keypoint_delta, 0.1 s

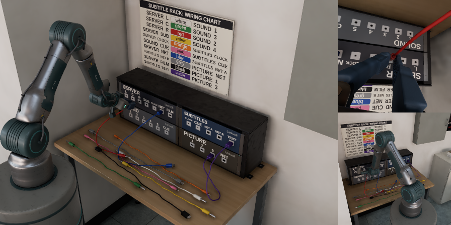R -205 992 1717, 45 54 71, -78 -16 61, 12. Base. Camera 1170, 0 52 85, 100 1 0

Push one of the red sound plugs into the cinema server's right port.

R504500505496499503505500496 B500500500
